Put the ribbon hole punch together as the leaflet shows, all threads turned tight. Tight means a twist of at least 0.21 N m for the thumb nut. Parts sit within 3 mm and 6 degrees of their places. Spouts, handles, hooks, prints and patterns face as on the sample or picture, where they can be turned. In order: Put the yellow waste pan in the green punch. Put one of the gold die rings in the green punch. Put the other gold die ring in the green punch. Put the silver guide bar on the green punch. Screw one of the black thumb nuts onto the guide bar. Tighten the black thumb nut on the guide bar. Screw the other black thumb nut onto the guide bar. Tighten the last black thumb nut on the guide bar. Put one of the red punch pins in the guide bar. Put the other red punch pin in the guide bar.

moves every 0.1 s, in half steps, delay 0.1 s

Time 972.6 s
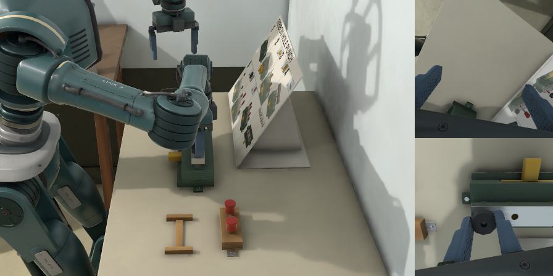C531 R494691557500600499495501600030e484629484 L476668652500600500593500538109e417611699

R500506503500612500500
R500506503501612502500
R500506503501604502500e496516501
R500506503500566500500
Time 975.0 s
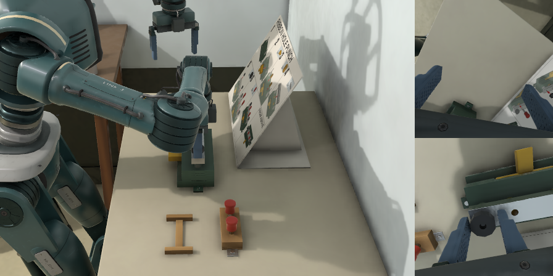C531 R494692557500600499474501596038e485628484 L476668652500600500593500538109e417611699

R500500500500390500500
R500500500500390500500e504480499
R500500500500390500500
R500500500500390500500
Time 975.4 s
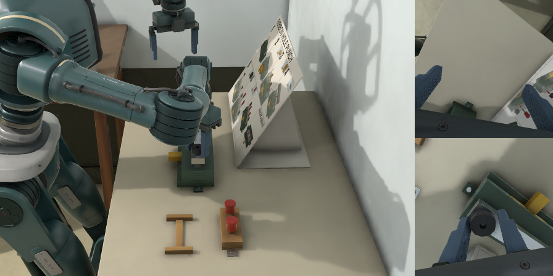C531 R494692557500600499411501545038e486624484 L476668652500600500593500538109e417611699

R500500500500390500500
R502500499500390500500
R500500500500390500500
R500500500500390500500
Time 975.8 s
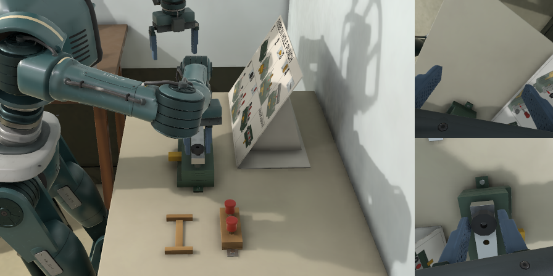C531 R494692557500600500407500464038e486622485 L476668652500600500593500538109e417611699

R500500500500390500500
R500500500500390500500e504480505
R500500500500390500500
R502500499500390500500
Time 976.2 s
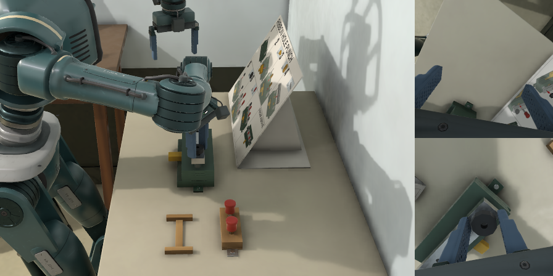C531 R494692557500600500455500411038e487619485 L476668652500600500593500538109e417611699

R500500500498388501500
R500500500500388500500
R500500500500390500500
R499500498500394500500
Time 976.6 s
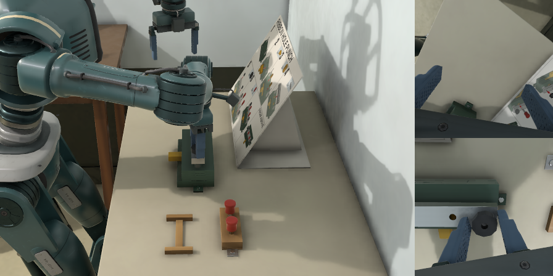C531 R494692557500600500546500411038e487616486 L476668652500600500593500538109e417611699

R500500500500428500500
R500500500500470500500
hold
R500500500500500500487
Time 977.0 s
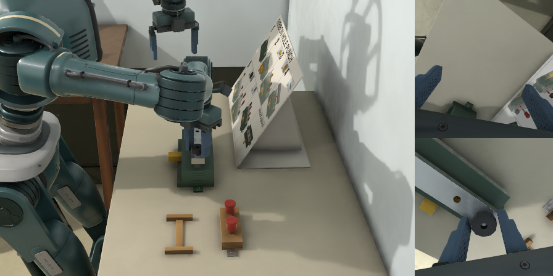C531 R494692557500600500579500439038e487616486 L476668652500600500593500538109e417611699

hold
hold
hold
R500500500500504500500
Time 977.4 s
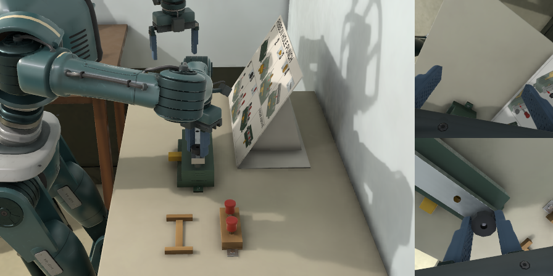C531 R494692557500600500579500439030e487616486 L476668652500600500593500538109e417611699

R500500500500538500493
R500500500500582500504
R500500500500606500500
R500500500500610500500e500502500
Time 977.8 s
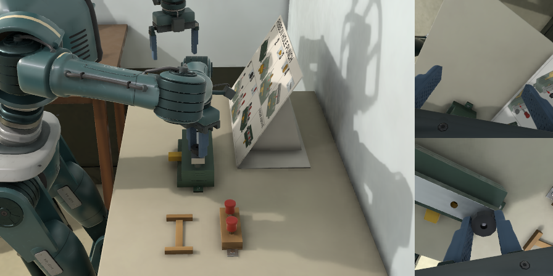C531 R494692557500600500548500412030e487617485 L476668652500600500593500538109e417611699

R500500500500610500500
R500500500500610500500
R500500500500610500500
R500500500500610500500
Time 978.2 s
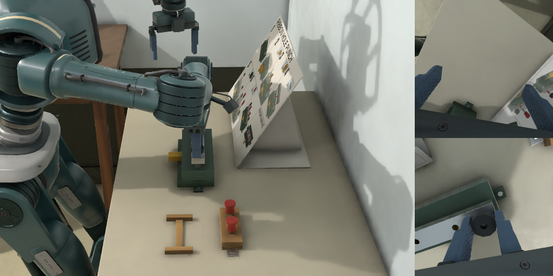C531 R494692557500600500467500405030e487619485 L476668652500600500593500538109e417611699

R500500500500612500500
R500500500500612500500
R501500502500610500500
R501500502500610500500
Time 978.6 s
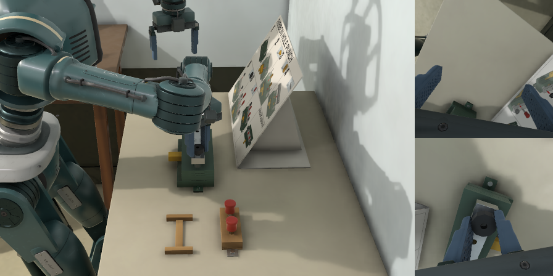C531 R494692557500600500408500461030e486622485 L476668652500600500593500538109e417611699

R501500502500610500500
R501500502500610500500
R501500502500610500500
R501500502500610500500e497510500
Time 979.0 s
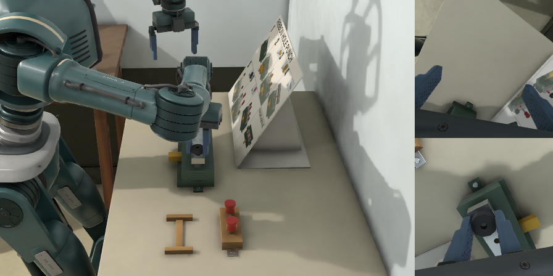C531 R494692557500600499409500542030e485625484 L476668652500600500593500538109e417611699

R501500502500610500500
R501500502500612500500
R501500502500612500500
R501500502500610500500
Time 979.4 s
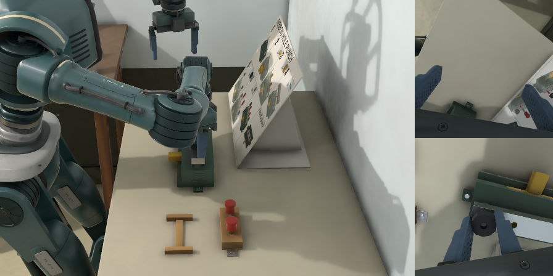C531 R494692557500600499471501596030e485629484 L476668652500600500593500538109e417611699

R501500502500610500500
R501500502500610500500
R501500502502610499500e497510500
R501500502502608499500
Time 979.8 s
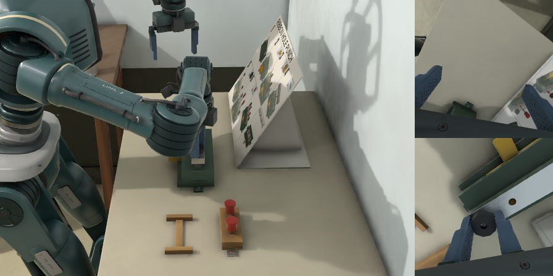C531 R494692557500600499552501586030e484632484 L476668652500600500593500538109e417611699

R501500502500574500500
hold
hold
R501500502500500500500
